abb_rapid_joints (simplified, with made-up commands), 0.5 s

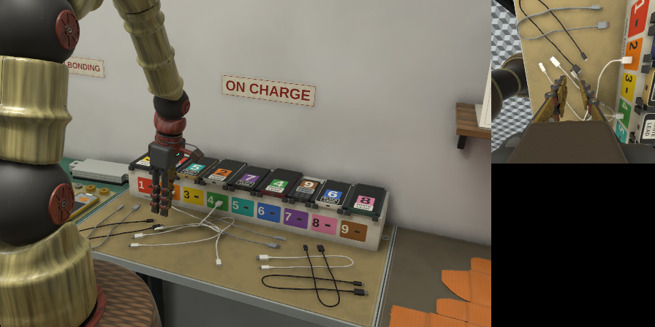R joints 1 18 35 96 13 31 -95, 564 27 87, 2 12 -99, 99 -13 0, 28. Torso joints 268. Base. Camera -448 -409 682, 89 20 -40, 23 -97 3
MoveAbsJ [0.8,17.5,34.8,95.7,13.2,31.4,-94.7], v10, fine, tool0;
g_MoveTo 27.8;
Set_torso [267.9];
Set_base [0.0,0.0,0.0];

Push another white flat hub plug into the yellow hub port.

MoveAbsJ [-3.9,17.7,37.1,95.3,11.7,33.3,-124.4], v150, fine, tool0;
Set_base [0.2,0.0,0.0];
